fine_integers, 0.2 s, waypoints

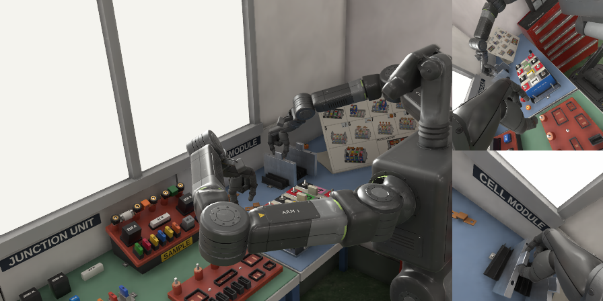R 648 -195 969, 0 0 -100, 100 1 0, 19, tips 15 24 125, 15 70 126, 7 44 74, -10 40 66, -22 39 60. L 408 233 1052, 0 0 -100, -1 100 0, 24, tips 15 -19 124, 15 -74 126, 6 -43 74, -10 -40 66, -22 -39 59. Base. Camera -412 1020 1724, 68 -61 -41, -69 -72 -8
64771,-19512,96888,22064,22314,-34,1859,1475,2354,12479,1527,7043,12587,664,4383,7366,-1008,4007,6609,-2171,3879,5975,40800,23292,105200,108,-31398,68,2421,1509,-1933,12437,1482,-7393,12556,642,-4313,7364,-979,-4021,6606,-2157,-3922,5906,0,0,0

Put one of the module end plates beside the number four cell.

64769,-19524,96896,22072,22314,-33,119,1576,3381,12232,1627,6134,12337,663,4384,7221,-1008,4007,6409,-2071,3879,5775,40784,23296,105203,108,-31396,72,2464,1533,-1849,12459,1476,-7382,12557,638,-4328,7334,-982,-4033,6614,-2140,-3919,5909,-10,4,0
